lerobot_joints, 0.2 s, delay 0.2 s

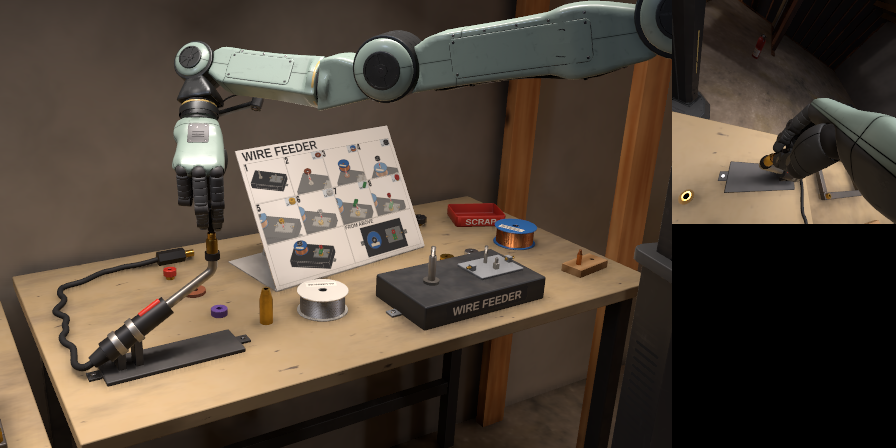R joints -53 70 22 34 -107 -111, 398 594 241, 0 1 -100, -99 17 0, 0, tips 21 45 148, 30 65 150, 8 61 149, -13 52 67. Torso joints 684. Base. Camera -801 703 675, 91 -24 -35, -25 -97 2
{"j1.pos": -53.2, "j2.pos": 70.1, "j3.pos": 21.9, "j4.pos": 34.4, "j5.pos": -107.1, "j6.pos": -111.1, "grip.pos": 0, "thumb_x.pos": 20.7, "thumb_y.pos": 45.2, "thumb_z.pos": 148.4, "index_x.pos": 30.2, "index_y.pos": 64.6, "index_z.pos": 149.7, "middle_x.pos": 7.5, "middle_y.pos": 61.0, "middle_z.pos": 149.5, "ring_x.pos": -13.3, "ring_y.pos": 52.1, "ring_z.pos": 67.3, "t1.pos": 684.0, "forward.pos": 0.0, "left.pos": 0.0, "turn_left.pos": 0.0}

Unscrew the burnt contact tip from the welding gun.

{"j1.pos": -53.5, "j2.pos": 69.6, "j3.pos": 24.4, "j4.pos": 34.4, "j5.pos": -108.9, "j6.pos": -109.7, "grip.pos": 0, "thumb_x.pos": 19.6, "thumb_y.pos": 57.3, "thumb_z.pos": 144.5, "index_x.pos": 29.2, "index_y.pos": 60.3, "index_z.pos": 148.1, "middle_x.pos": 7.4, "middle_y.pos": 57.9, "middle_z.pos": 148.0, "ring_x.pos": -13.3, "ring_y.pos": 52.2, "ring_z.pos": 67.3, "t1.pos": 684.2, "forward.pos": 0.0, "left.pos": 0.0, "turn_left.pos": 0.0}
